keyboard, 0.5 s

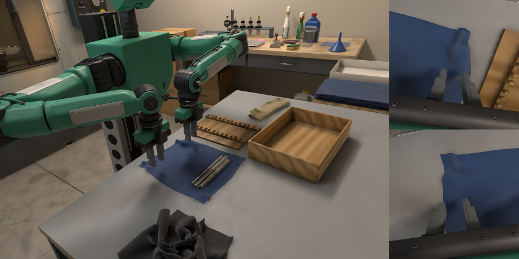R -150 461 662, -1 100 0, 57 0 82, 29. L -42 463 805, -1 100 0, 58 0 82, 26. Base. Camera 514, -3 48 88, 100 6 0

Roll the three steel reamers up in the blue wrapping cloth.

R> d77 s66 z5 L> d82 r2 s59 z8
